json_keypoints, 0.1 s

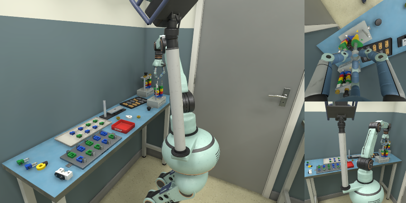R 325 -442 253, 0 0 -100, 87 49 0, 21, tips 0 -18 145, 17 9 146, -15 9 146. Base. Camera -291 897 597, 41 -84 -36, -89 -45 3
{"arm": {"points": [326.0, -442.3, 373.1, 307.7, -452.1, 253.1, 343.0, -432.0, 253.0], "thumb": [0.0, -18.2, 145.5], "index": [16.8, 8.8, 145.7], "middle": [-15.3, 9.1, 145.7]}, "base": [0.0, 0.0, 0.000]}

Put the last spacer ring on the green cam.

{"arm": {"points": [328.3, -442.3, 367.6, 315.1, -447.9, 247.7, 337.4, -435.3, 247.4], "thumb": [0.0, -4.3, 138.6], "index": [-0.8, -2.5, 135.6], "middle": [3.2, -0.3, 134.9]}, "base": [0.0, -0.2, 0.000]}
